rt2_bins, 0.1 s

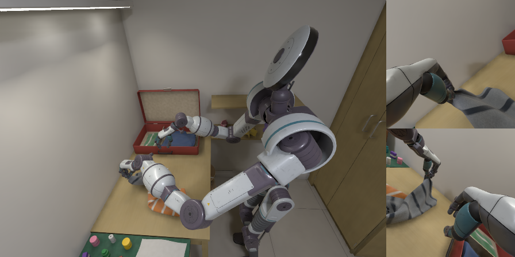R 673 -285 197, 17 3 -99, 96 23 17, 37, tips 21 29 153, 30 87 154, 6 87 155. L 873 -43 152, 27 -6 -96, -93 22 -28, 0, tips 21 -48 154, 26 -67 155, 5 -62 155. Base. Camera 326 744 1056, 9 -82 -56, -100 -8 -6

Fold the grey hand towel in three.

0 135 129 128 128 130 127 175 128 128 128 128 128 128 128 128 128 128 136 123 129 129 129 255 128 128 128 128 128 128 128 128 128 128 128 128
